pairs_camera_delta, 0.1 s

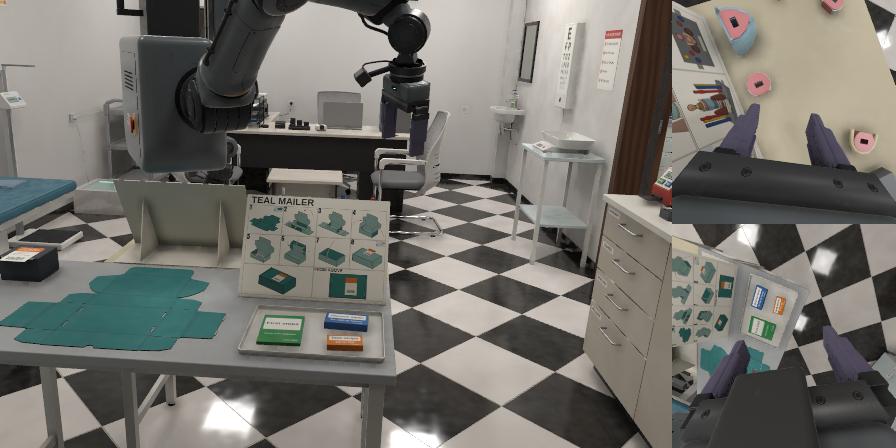R 130 -165 1154, -1 87 49, 44 45 -78, 94. L -483 -28 2083, -42 76 50, 56 -21 80, 59. Base. Camera 681, 4 -96 -28

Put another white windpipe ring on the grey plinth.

L: position x=-47 y=+9 z=-1 rotation rx=+1.6 ry=-10.7 rz=-0.3 | base forward=+0 left=+0 turn_left=+0.0
